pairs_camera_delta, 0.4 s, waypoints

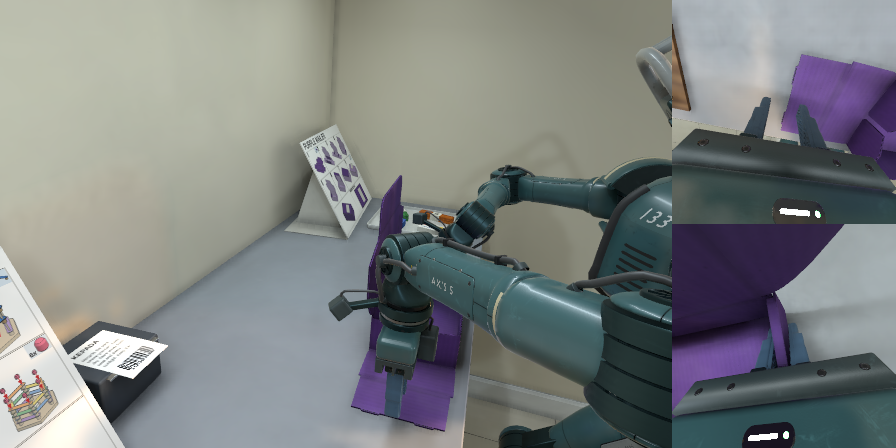R 159 139 973, -57 71 42, 29 -31 91, 14. L 83 238 615, -4 94 33, 31 -31 90, 38. Base. Camera 480, 5 -94 -35

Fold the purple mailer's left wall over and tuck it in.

R: position x=-3 y=+12 z=+6 rotation rx=+0.8 ry=+0.0 rz=+1.3 | L: position x=-4 y=+36 z=+12 grip=-38 | base forward=+0 left=+0 turn_left=+0.0
